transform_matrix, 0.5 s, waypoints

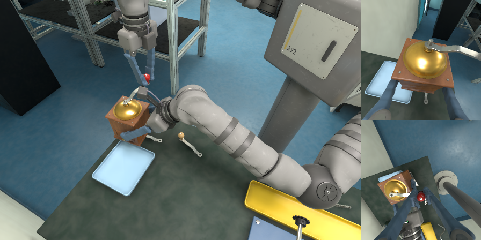R 577 -172 249, 0 0 -100, -89 -45 0, 14. L 651 -117 128, 51 -58 -64, -76 -66 0, 95. Camera 711 322 644, -29 -57 -77, -89 46 -1
right matrix: 0.452 -0.892 0.004 0.577 -0.892 -0.452 0.000 -0.172 0.002 -0.004 -1.000 0.249; gripper: 0.014
left matrix: 0.418 -0.755 0.505 0.651 -0.485 -0.656 -0.579 -0.117 0.768 -0.003 -0.640 0.128; gripper: 0.095

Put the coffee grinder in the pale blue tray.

right matrix: 0.453 -0.892 0.001 0.577 -0.891 -0.453 -0.007 -0.172 0.006 0.002 -1.000 0.248; gripper: 0.052
left matrix: 0.415 -0.755 0.507 0.651 -0.483 -0.655 -0.581 -0.117 0.771 -0.004 -0.636 0.130; gripper: 0.085
